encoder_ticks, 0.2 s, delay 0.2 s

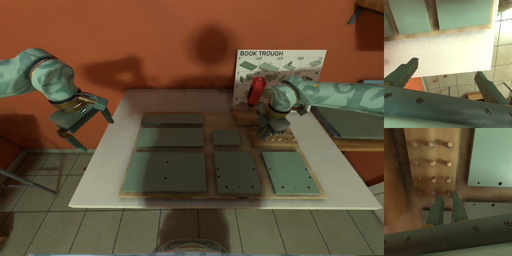R joints 100 48 -112 96 -114 82 -81, 503 -277 92, 1 0 -100, -97 -25 -1, 17. L joints 113 63 -110 115 -116 97 90, 436 307 185, 0 -1 -100, -94 34 -1, 110. Torso joints 322. Base. Head 0 50. Camera 149 0 554, 64 0 -77, 0 -100 0
3186,2597,773,3138,748,2982,1132,17,3333,2767,794,3353,730,3151,3077,110,322,0,0,2048,2050,2617

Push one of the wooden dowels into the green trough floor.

3151,2588,775,3114,747,2948,1131,17,3333,2767,794,3353,730,3151,3077,110,322,0,0,2048,2050,2617
